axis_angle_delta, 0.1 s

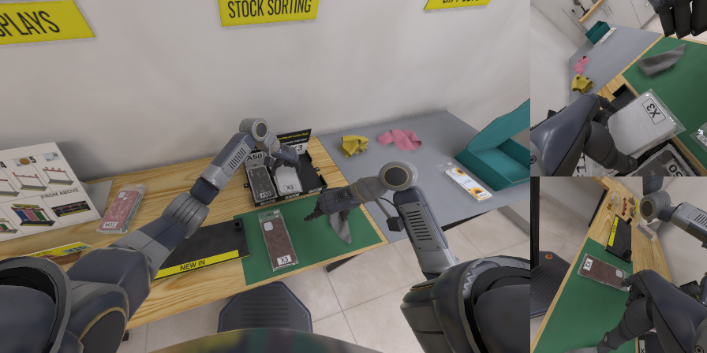R 340 -191 124, 0 0 -100, 0 100 0, 72, tips 15 -12 123, 15 105 124, 6 43 74, -10 40 66, -21 39 59. L 539 -82 108, -1 0 -100, -16 99 1, 59, tips 15 4 124, 15 -95 125, 6 -45 63, -10 -42 56, -22 -42 51. Base. Head 0 53. Camera 108 -2 655, 60 0 -80, 0 -100 0

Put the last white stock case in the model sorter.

right position: 0.0 0.0 0.0; gripper: 7.2; thumb: 0.0 0.0 0.0; index: 0.0 0.0 0.0; middle: 0.0 0.0 0.0; ring: 0.0 0.0 0.0; little: 0.0 0.0 0.0
left position: 0.4 -1.1 0.0; rotation: -0.65 -0.73 0.22 0.5; gripper: 4.4; thumb: 0.1 -1.1 0.2; index: 0.0 1.2 0.1; middle: 0.0 0.1 0.1; ring: 0.0 0.0 0.0; little: 0.0 0.0 0.0
base: 0.0 0.0 0.0
head: 0.2 0.0
